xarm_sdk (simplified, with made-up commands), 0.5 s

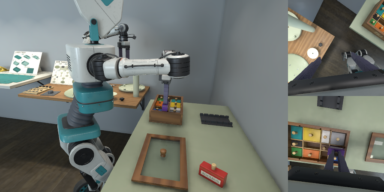R 419 -184 123, 0 0 -100, -64 -77 0, 15. L 359 320 276, 0 0 -100, 0 -100 0, 128. Camera -147 -982 480, 44 84 -32, 89 -46 2
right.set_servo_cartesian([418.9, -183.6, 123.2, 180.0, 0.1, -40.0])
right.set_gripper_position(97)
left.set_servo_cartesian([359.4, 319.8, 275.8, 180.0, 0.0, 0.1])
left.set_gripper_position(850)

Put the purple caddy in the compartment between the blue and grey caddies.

right.set_servo_cartesian([417.6, -184.8, 101.5, 180.0, 0.1, -40.0])
right.set_gripper_position(0)
left.set_servo_cartesian([359.4, 320.2, 275.8, 180.0, 0.0, 0.1])
